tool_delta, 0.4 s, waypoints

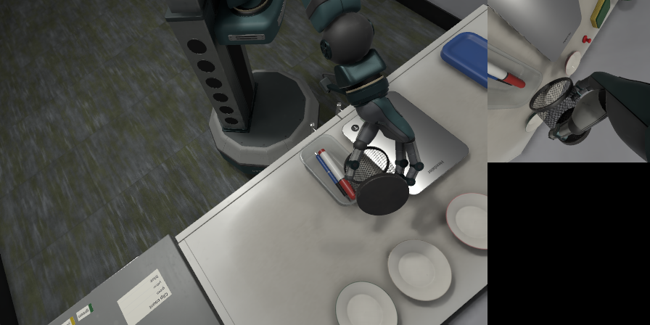R 128 526 181, -30 49 -82, 94 32 -15, 72, tips 15 2 126, 21 90 127, 5 90 126. Camera 671, -18 90 39, 98 20 0

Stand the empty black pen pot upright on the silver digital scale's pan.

R502512474496530550486t500520500i499493501m500487499
